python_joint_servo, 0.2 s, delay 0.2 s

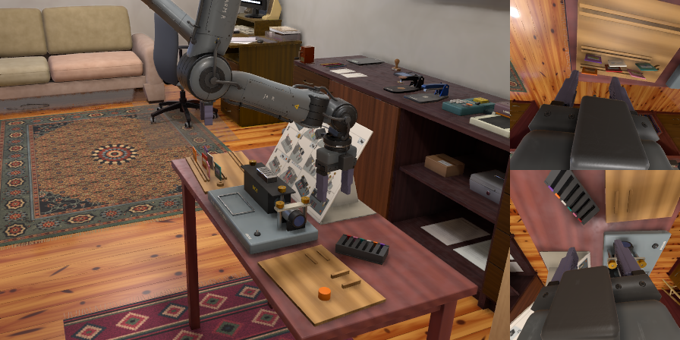R joints -21 -5 7 96 8 -74 75, 283 -275 150, 1 0 -100, -100 1 -1, 70. L joints 8 62 -56 94 -45 -30 82, 267 398 171, 0 0 -100, -27 -96 0, 59. Torso joints 729. Base. Camera -540 -1175 718, 50 77 -39, 84 -54 1
right.servo_j([-0.370, -0.082, 0.115, 1.681, 0.132, -1.295, 1.314])
right.gripper.move(0.070)
left.servo_j([0.142, 1.090, -0.969, 1.638, -0.789, -0.523, 1.423])
left.gripper.move(0.059)
torso.move(0.729)
base.move(0.000, 0.000, 0.000)

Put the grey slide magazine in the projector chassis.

right.servo_j([-0.254, -0.021, 0.240, 1.463, -0.109, -1.206, 1.178])
left.servo_j([0.142, 1.090, -0.969, 1.639, -0.791, -0.523, 1.425])
